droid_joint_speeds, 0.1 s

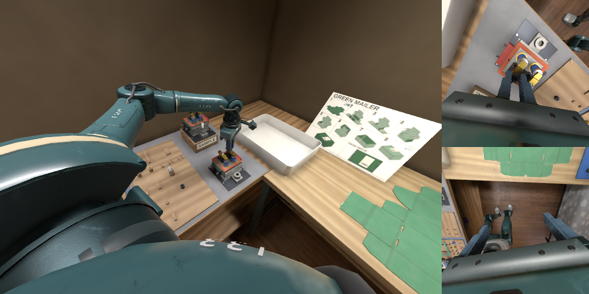R joints -13 131 40 98 -46 102 -148, 367 -310 493, 0 0 -100, 0 -100 0, 110. L joints 85 53 -97 84 -92 79 -49, 513 325 132, 0 0 -100, -99 -16 0, 16. Torso joints 477. Base. Head 38 42. Camera 95 51 582, 58 46 -67, 62 -79 0

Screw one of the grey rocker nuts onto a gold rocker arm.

[0.00, 0.00, 0.00, -0.01, 0.01, 0.01, 0.00, 0.00, 0.00, -0.01, 0.01, -0.01, 0.00, 0.02, -2.13, 0.92, -0.005, 0.000, 0.000, 0.00, 0.00, 0.00]
